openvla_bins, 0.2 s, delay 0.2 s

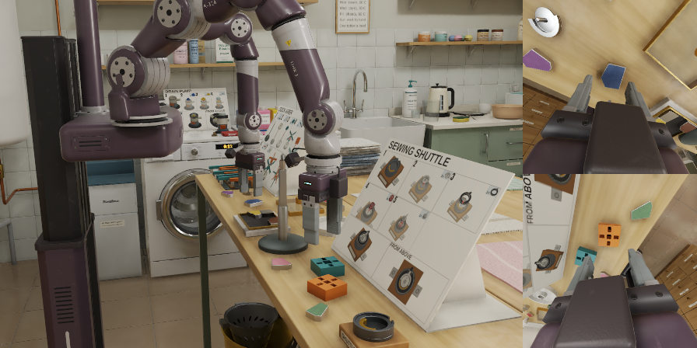R 119 113 1036, 2 97 22, -66 18 -73, 65. L -33 51 1688, 2 98 22, 62 16 -77, 62. Base. Camera 461, -2 -98 -22

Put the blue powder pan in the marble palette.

123 151 108 127 140 130 175 128 128 128 128 128 128 168 128 128 128
